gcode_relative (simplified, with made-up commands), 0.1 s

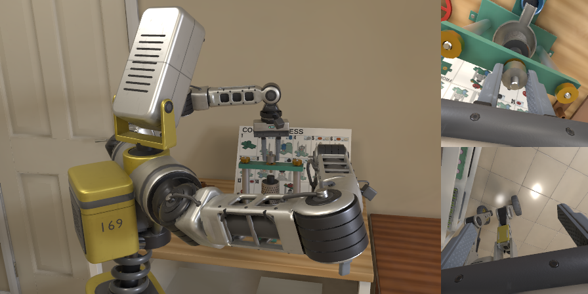R 330 -270 214, 0 0 -100, -7 -100 0, 110. L 529 263 240, 0 0 -100, -88 47 0, 31. Base. Camera -223 -931 720, 41 86 -30, 90 -44 -3

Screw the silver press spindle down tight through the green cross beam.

T2 G91 G1 X0.0 Y0.0 Z0.0 A0.0 B-0.1 C-11.5 S20.8
